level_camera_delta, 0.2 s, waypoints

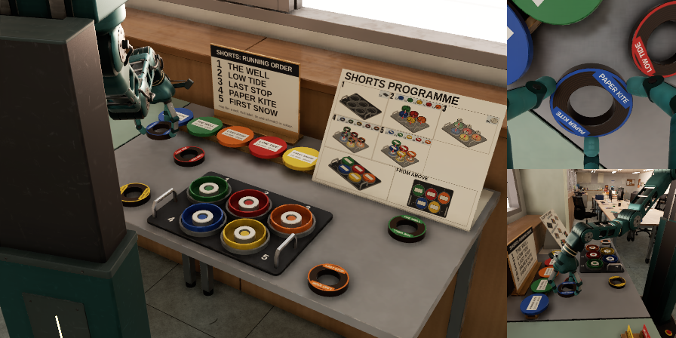R -285 888 1659, 0 100 0, -24 0 -97, 82, tips 0 -50 152, 42 24 152, -43 25 152. Base. Camera 954, -1 53 85, 100 2 0

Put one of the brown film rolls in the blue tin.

R515492459500520499485t500510499i486492498m514492498 B500500501
